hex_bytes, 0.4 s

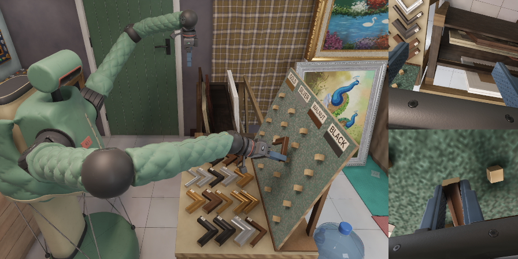R 324 640 801, 94 35 -1, -24 66 71, 20. L -29 450 1394, 0 100 0, 2 0 100, 110. Base. Camera 1689, 0 54 84, 100 1 0

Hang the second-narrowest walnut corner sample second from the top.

73C7AA89787878A7EEFFF8077FB7FB800800800000800800800
